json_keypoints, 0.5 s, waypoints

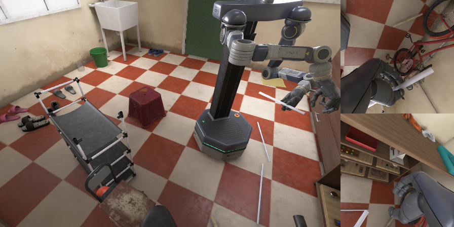R 563 15 910, 2 -2 -100, 91 42 1, 32, tips 15 23 125, 23 70 125, 6 70 125, -10 40 66, -22 39 59. L 435 4 820, 34 -92 18, -6 17 98, 7, tips 15 -34 124, 24 -56 126, 6 -57 125, -10 -43 56, -22 -42 51. Base. Camera 959 -793 1392, -72 19 -67, 25 97 1
{"right": {"points": [560.8, 17.3, 1029.6, 539.2, 4.1, 909.5, 586.2, 25.6, 909.8], "thumb": [15.1, 23.3, 124.7], "index": [23.5, 69.7, 125.5], "middle": [5.9, 70.3, 124.9], "ring": [-9.6, 39.8, 66.2], "little": [-21.5, 39.1, 59.4]}, "left": {"points": [394.8, 114.8, 798.7, 434.6, 6.3, 833.8, 436.3, 1.7, 806.9], "thumb": [14.8, -34.3, 124.0], "index": [24.0, -55.9, 125.6], "middle": [5.5, -57.4, 124.9], "ring": [-10.3, -43.1, 56.1], "little": [-22.0, -41.9, 50.6]}, "base": [0.0, 0.0, 0.000]}

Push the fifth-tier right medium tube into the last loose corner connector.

{"right": {"points": [560.8, 17.6, 1067.4, 539.2, 4.5, 947.2, 586.4, 26.1, 947.6], "thumb": [15.2, 23.4, 124.8], "index": [23.9, 69.9, 125.4], "middle": [5.8, 70.3, 124.9], "ring": [-9.8, 40.0, 65.5], "little": [-20.9, 39.2, 58.7]}, "left": {"points": [394.9, 114.6, 836.0, 434.7, 5.5, 867.6, 436.0, 2.1, 847.9], "thumb": [17.8, -53.2, 117.1], "index": [21.5, -45.7, 121.5], "middle": [5.3, -50.5, 121.9], "ring": [-10.4, -43.4, 56.1], "little": [-21.4, -41.3, 51.0]}, "base": [0.1, -0.1, 0.000]}
